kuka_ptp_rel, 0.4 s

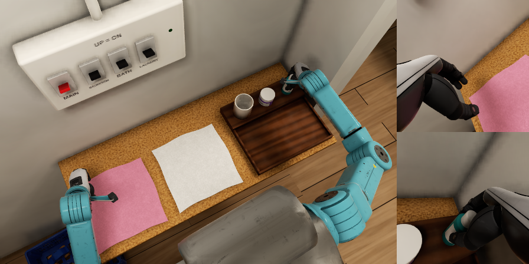R joints 24 55 -12 87 34 -64 58, 535 -524 90, 16 15 -98, 70 -71 0, 30, tips 15 24 124, 21 68 125, 3 69 125. L joints 25 23 -5 125 20 -103 17, 474 268 162, 0 0 -100, -100 0 0, 46, tips 15 -16 125, 21 -78 125, 4 -77 125. Torso joints 322. Base. Camera 86 98 1214, 35 -19 -92, -46 -89 0

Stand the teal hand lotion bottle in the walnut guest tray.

R: PTP_REL {A1 0.03, A2 0.05, A3 0.03, A4 0.14, A5 0.03, A6 -0.15, A7 0.04}
R: GRIP(35.4)
R: SET_thumb({thumb_x -1.1, thumb_y -19.5, thumb_z 4.9})
R: SET_index({index_x -0.7, index_y 13.6, index_z 3.6})
R: SET_middle({middle_x -0.5, middle_y 9.2, middle_z 2.1})
L: PTP_REL {A1 -2.22, A2 0.46, A3 0.81, A4 0.25, A5 0.13, A6 1.79, A7 -0.43}
L: GRIP(46.5)
